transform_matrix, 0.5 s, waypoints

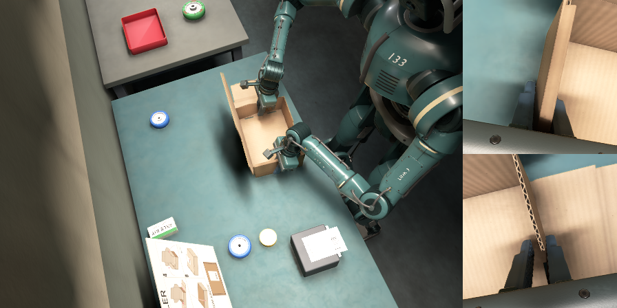R 402 -224 34, 26 -2 -97, -6 -100 0, 17. L 425 22 25, 34 -3 -94, -7 -100 0, 14. Base. Camera 636 627 1290, -6 -49 -87, -95 28 -10
right matrix: 0.964 -0.057 0.259 0.402 -0.054 -0.998 -0.019 -0.224 0.260 0.005 -0.966 0.034; gripper: 0.017
left matrix: 0.937 -0.072 0.343 0.425 -0.067 -0.997 -0.028 0.022 0.344 0.003 -0.939 0.025; gripper: 0.014
base: 0.000 0.000 0.000

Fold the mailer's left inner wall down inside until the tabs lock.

right matrix: 0.964 -0.057 0.259 0.402 -0.053 -0.998 -0.019 -0.225 0.259 0.005 -0.966 0.034; gripper: 0.012
left matrix: 0.935 -0.068 0.347 0.426 -0.065 -0.998 -0.021 0.024 0.348 -0.002 -0.937 0.022; gripper: 0.013
